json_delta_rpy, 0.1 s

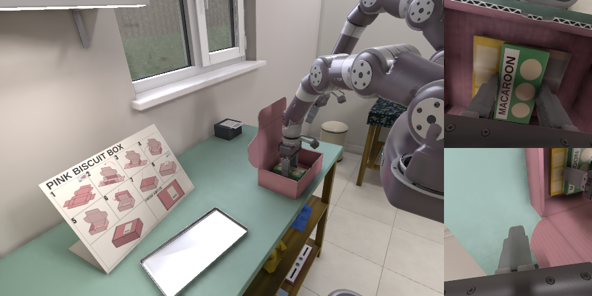R 471 -330 179, 25 20 -95, 1 98 21, 0. L 459 -127 38, -1 1 -100, 2 100 1, 55. Base. Camera 115 655 600, 59 -66 -47, -77 -63 -8

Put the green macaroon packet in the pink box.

{"right": {"position": {"x": -0.3, "y": -0.1, "z": 0.2}, "grip": 0.02}, "left": {"position": {"x": -0.1, "y": -0.3, "z": -0.2}, "grip": 0.75}}
